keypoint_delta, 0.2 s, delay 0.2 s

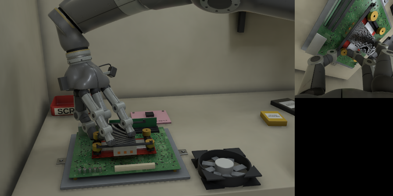R -128 338 691, 20 96 -20, 67 -28 -69, 15, tips 0 -20 175, 30 97 175, 0 18 177, -30 99 175. Base. Camera 398, 0 34 94, 100 0 0

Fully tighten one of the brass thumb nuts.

R506499505502495482477503498t500532484i500498501m500453469r500498501
